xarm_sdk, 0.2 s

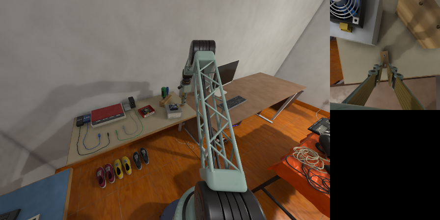R 882 -492 52, 0 0 -100, 97 -24 0, 18. Camera 56 171 796, 68 -35 -64, -46 -89 0
arm.set_servo_cartesian([882.0, -491.8, 51.8, -180.0, -0.1, 76.2])
arm.set_gripper_position(88)

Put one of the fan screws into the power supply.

arm.set_servo_cartesian([882.1, -491.9, 51.9, -180.0, -0.1, 76.2])
arm.set_gripper_position(0)
